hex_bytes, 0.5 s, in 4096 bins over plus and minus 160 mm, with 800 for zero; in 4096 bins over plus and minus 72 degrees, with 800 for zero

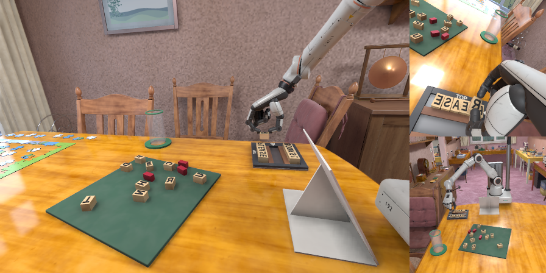R 238 290 790, 0 98 -20, -92 8 38, 16, tips 24 40 155, 24 90 157, 9 64 89, -15 61 80, -31 59 72. Base. Camera 376, -1 35 94, 100 4 0

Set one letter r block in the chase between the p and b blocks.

6176859D08347ED6E6FE3800800800800800800800800800800800800800800800800800800
